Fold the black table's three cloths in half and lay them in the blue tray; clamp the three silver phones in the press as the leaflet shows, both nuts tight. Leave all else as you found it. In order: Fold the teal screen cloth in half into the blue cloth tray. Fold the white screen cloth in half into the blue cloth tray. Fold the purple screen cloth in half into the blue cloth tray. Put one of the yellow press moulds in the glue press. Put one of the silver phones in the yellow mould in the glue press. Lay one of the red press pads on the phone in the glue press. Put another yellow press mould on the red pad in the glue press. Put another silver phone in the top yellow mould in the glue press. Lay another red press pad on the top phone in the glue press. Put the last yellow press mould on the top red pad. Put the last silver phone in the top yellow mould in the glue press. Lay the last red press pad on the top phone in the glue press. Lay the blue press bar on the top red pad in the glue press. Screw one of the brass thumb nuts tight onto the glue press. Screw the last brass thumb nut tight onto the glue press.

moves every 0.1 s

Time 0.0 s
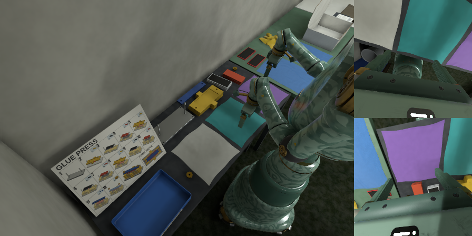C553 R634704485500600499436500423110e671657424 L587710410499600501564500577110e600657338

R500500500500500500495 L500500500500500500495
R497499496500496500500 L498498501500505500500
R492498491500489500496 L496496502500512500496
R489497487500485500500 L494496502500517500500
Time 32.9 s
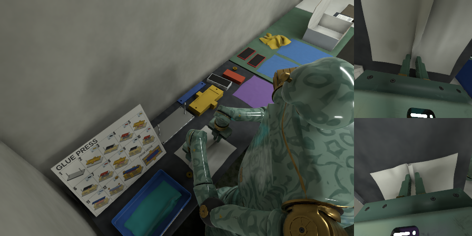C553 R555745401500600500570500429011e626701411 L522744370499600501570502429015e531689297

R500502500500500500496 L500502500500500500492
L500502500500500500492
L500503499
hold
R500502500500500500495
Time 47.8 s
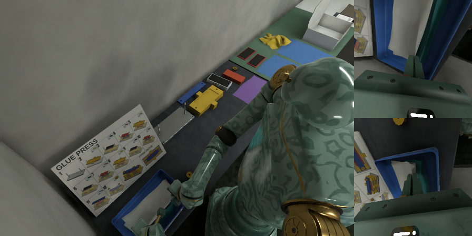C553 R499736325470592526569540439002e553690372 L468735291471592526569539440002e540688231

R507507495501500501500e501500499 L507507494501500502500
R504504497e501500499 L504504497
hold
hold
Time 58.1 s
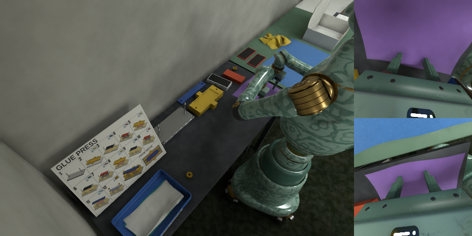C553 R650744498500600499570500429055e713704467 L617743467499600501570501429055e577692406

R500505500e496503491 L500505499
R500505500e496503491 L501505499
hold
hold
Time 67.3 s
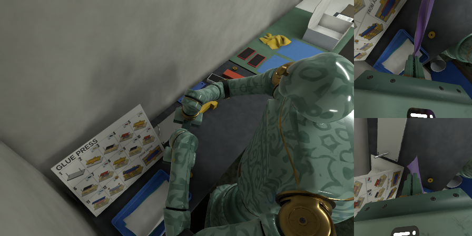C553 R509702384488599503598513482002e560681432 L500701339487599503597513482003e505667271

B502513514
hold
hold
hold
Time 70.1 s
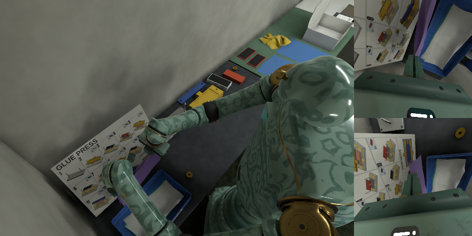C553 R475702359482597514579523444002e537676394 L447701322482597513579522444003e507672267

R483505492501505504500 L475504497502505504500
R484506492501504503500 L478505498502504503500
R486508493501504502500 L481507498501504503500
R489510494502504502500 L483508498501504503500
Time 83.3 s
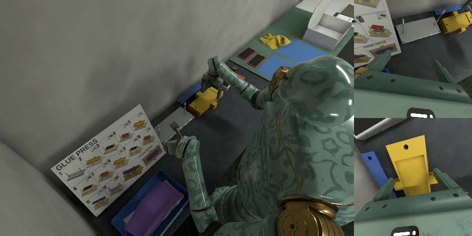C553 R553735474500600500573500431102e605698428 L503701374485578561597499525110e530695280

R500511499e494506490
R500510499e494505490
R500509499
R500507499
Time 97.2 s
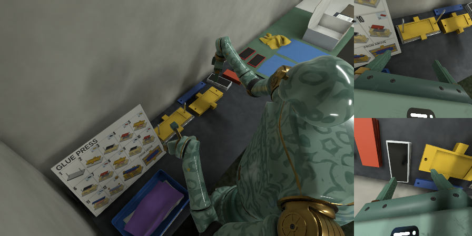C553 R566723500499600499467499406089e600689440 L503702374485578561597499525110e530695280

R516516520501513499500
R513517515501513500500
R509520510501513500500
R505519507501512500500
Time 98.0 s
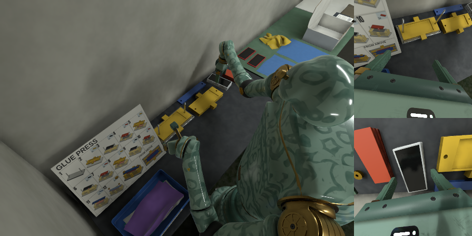C553 R572734508500600500443500418089e592689439 L503702374485578561597499525110e531695280

hold
hold
hold
R499500499
hold
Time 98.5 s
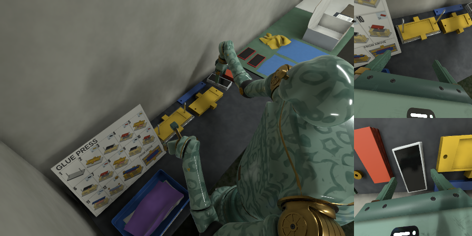C553 R572734508500600500443500418089e592689439 L503702374485578561597499525110e531695280

hold
hold
R500504500500500500497
R500508500
R500511500
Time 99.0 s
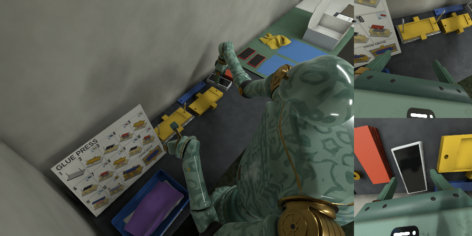C553 R572736508500600500443500418086e591689439 L503702374485578561597499525110e531695280

R500512500500500500497
R500511500
R500509500501500500500
R500505500
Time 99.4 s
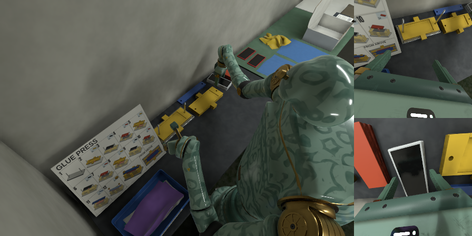C553 R572741508500600500443500418083e589690438 L503702374485578561597499525110e531695280

hold
hold
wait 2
R501499500500500500494
R501498501500500500466
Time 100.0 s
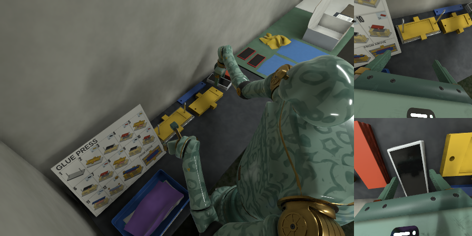C553 R572742508500600500443500418077e589690438 L503702374485578561597499525110e531695280

hold
hold
hold
hold
R501499500
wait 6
R500498500
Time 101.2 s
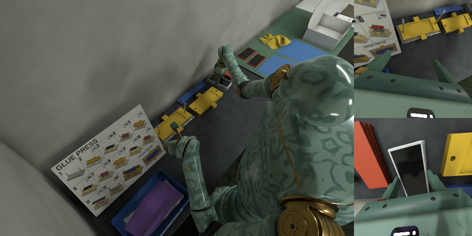C553 R572742509500600500443500418069e589689438 L503702374485578561597499525110e531695280

hold
hold
hold
R501493499
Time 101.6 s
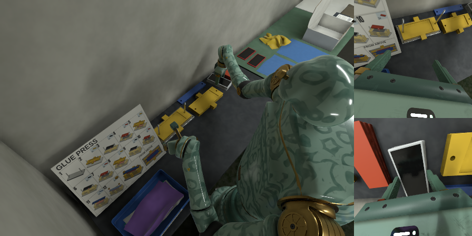C553 R572741509500600500443500418069e589689438 L503702374485578561597499525110e531695280

R501487499e507500502
R500484499e509499504
R500482500
R500483500
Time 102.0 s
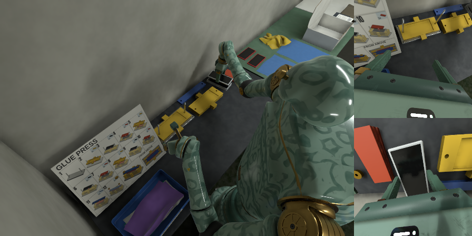C553 R572734509500600500443501418069e592689439 L503702374485578561597499525110e531695280

R500486500
R501491500
hold
hold
hold
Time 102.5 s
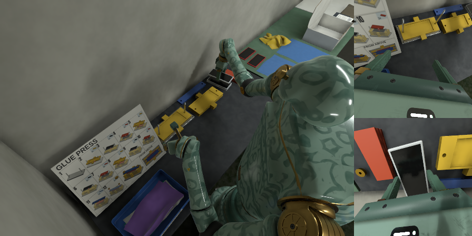C553 R572731509500600500443500418069e593688440 L503702374485578561597499525110e531695280

hold
R498492497500495500500
R495485494500489500500
R491483489500487500500
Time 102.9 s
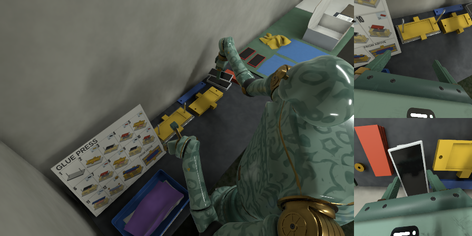C553 R571727507500600501452501412069e595688441 L503702374485578561597499525110e531695280

R487484484500487500500
R483486479499487500500
R480487475499487501500e513501500
R476488471499487501500
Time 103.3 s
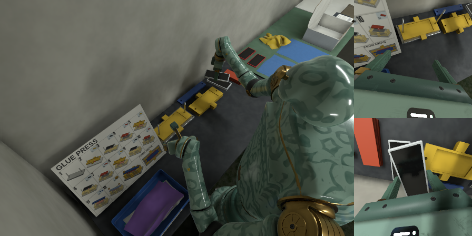C553 R562721497500600501470501404069e600689440 L503702374485578561597499525110e530695280

R473488467499486500500
R471489465499486500500
R469490463500487500500
R467491461500487501500
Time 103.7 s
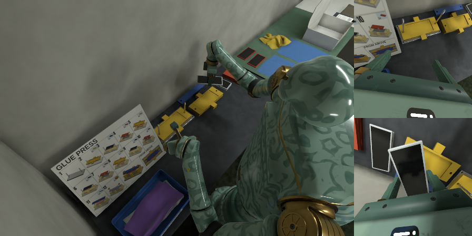C553 R549717482501600501491501400069e602689440 L503702374485578561597500525110e530695280

R466491460499487501500
R466492460499487500500
R465493460499487500500
R464494460499487501500
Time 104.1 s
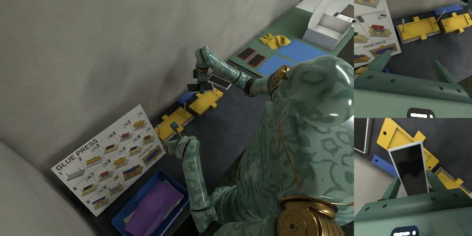C553 R534714464501600500511500401069e596688441 L503702374485578561597500525110e530695280

R464495460499487501500
R465496460500487501500
R466497462500487501500
R468498464499487501500
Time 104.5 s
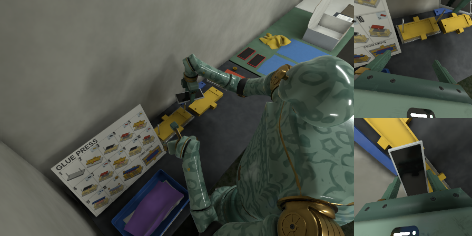C553 R518714448500600500531500405069e585687440 L503702374485578561597500525110e530695280

R469499466499487501500
R471500468500487501500
R473501470500487500500
R475503474500487500500e478499487
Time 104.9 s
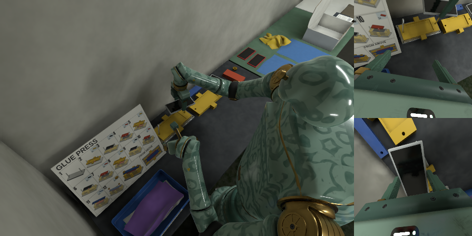C553 R506714434501600500549500413069e573687435 L503702374485578561597500525110e530695280

R478505477500487501500e482501486
R482506481500487501500
R486507484500487501500
R490509488500487501500
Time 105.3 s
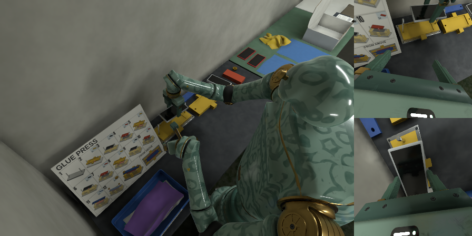C553 R498718427500600500566500425069e566688429 L503702374485578561597499525110e530695280

R494511492500488500500
R497513496500493500500
R499515499
R500519500
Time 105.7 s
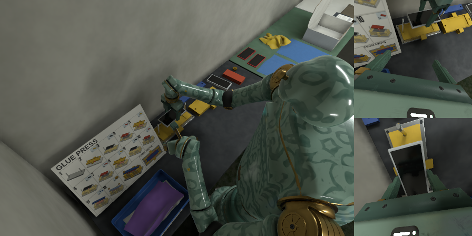C553 R497725425500600500572500431069e565691423 L503702374485578561597499525110e530695280

R500521499
R500522498
R500522499
R499519500
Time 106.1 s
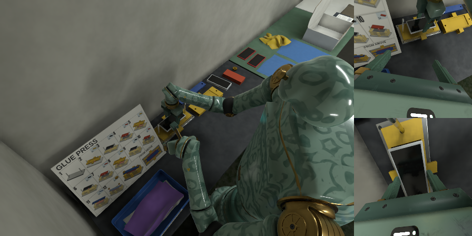C553 R496735425500600500572500431069e566695416 L503702374485578561597499525110e530695280

R500516499
R501509499
Re500502494
hold
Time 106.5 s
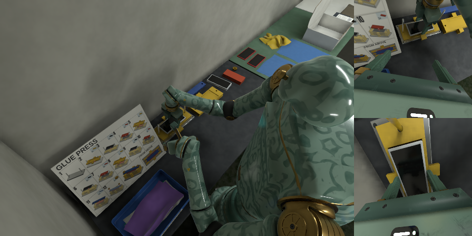C553 R496739425500600500572500431069e566697412 L503702374485578561597499525110e530695280

hold
R500500500
R500502500
R500503500
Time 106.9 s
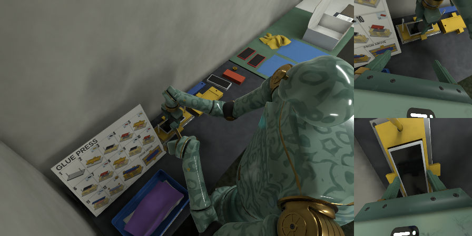C553 R496740425500600500572500431069e566697411 L503702374485578561597499525110e531695280

R500503500
hold
hold
R500502500500500501516
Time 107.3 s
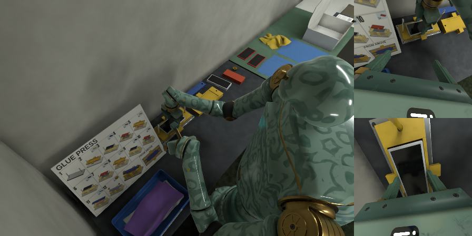C553 R496740425500600500572499431069e566697411 L503702374485578561597499525110e531695280

hold
hold
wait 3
R501500499
R501489499
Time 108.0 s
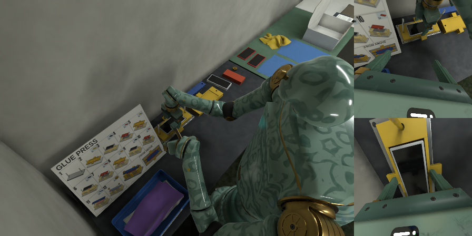C553 R496740425500600499572500431085e566697411 L503702374485578561597499525110e531695280

R501476500
R501469501
R501471501
R501482501500500499500
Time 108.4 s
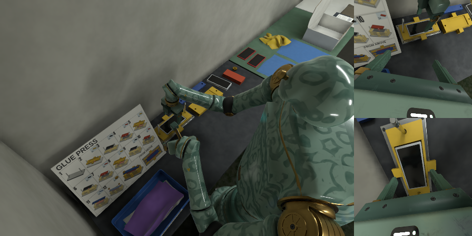C553 R496730425499600500572501431085e566694417 L503701374485578561597499525110e531695280

hold
hold
hold
R503492502500504500500
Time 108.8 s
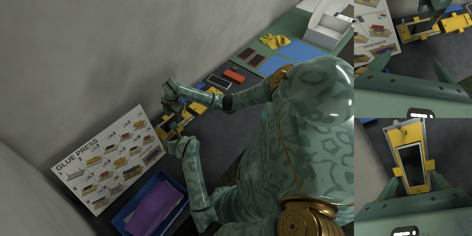C553 R497727425500600500572500431085e565693419 L503702374485578561597499525110e531695280

R505486505500509500500
R508485508500511500500
R511486511500511500500
R515488514500510500500
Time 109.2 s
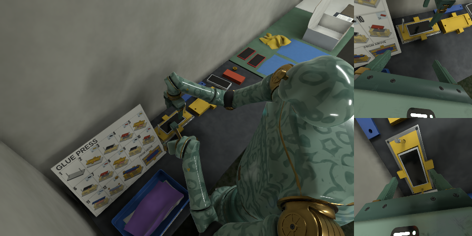C553 R500721429500600500561500420085e567691424 L503702374485578561597499525110e531695280

R518490517500510500497e515495520
R520491521499511500497e518495521
R523492523499511500500
R525493525500511500500
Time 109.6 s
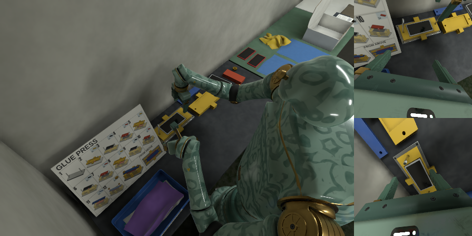C553 R509717437499600500547500412082e576690433 L503702374485578561597499525110e531695280

R527495527500510499500
R530496529500510499500
R532496531500511500500
R533497532500511500500
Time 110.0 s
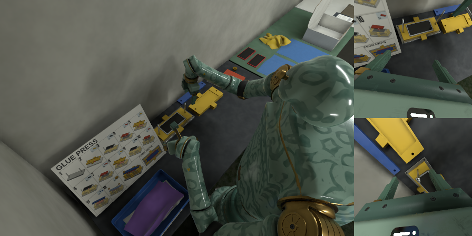C553 R522715450499600500531500405082e587689438 L503702374485578561597499525110e530695280

R534498533500510499500
R535500534500510499500
R535501535500511499497
R536501535500511499500
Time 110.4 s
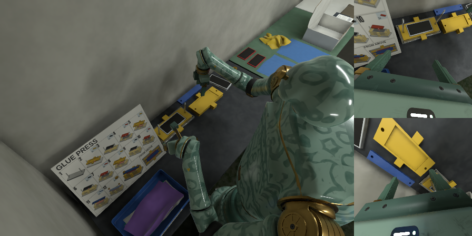C553 R535714463499600499518500402082e599688441 L503702374485578561597499525110e530695280

R537502535501510499500e523497503
R538503536501510499500
R538504536500511500500
R537505534500511500500
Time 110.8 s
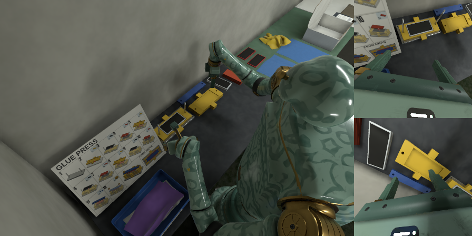C553 R554715481499600499499499400079e608688441 L503702374485578561597499525110e530695280

R536505533501511499500
R535506533501511499500
R535507533500510499500e504497502
R534508531500510499500e502497503
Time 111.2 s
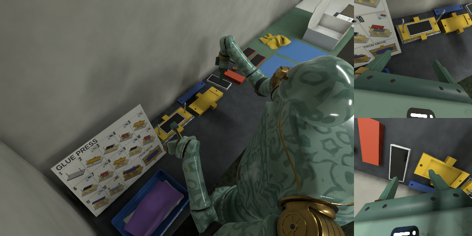C553 R570718495499600499483499401079e611687441 L503701374485578561597499525110e531695280

R533508530501511499497e498498503
R530510528501511499500e495498503
R528510525501511500500
R526511523501511500500
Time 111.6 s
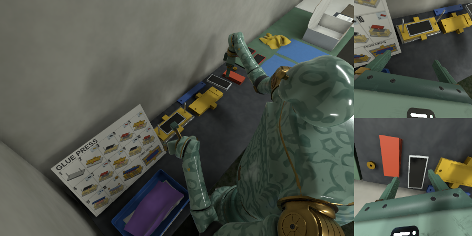C553 R584721508499600500467499406076e609686443 L503702374485578561597499525110e531695280

R524512522500511499500e484497505
R521512519500510499500e483496506
R518513516501510499500e487495506
R515514513501511499500
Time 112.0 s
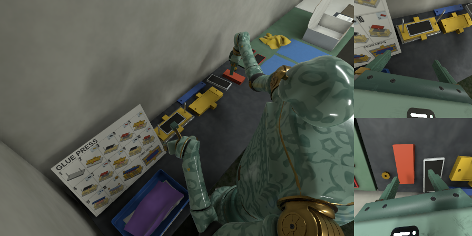C553 R593727516499600500452499412076e603684446 L503702374485578561597499525110e530695280

R512515510501511499500
R507516507500510499500
R503516504500509500500
R501510501501506500500
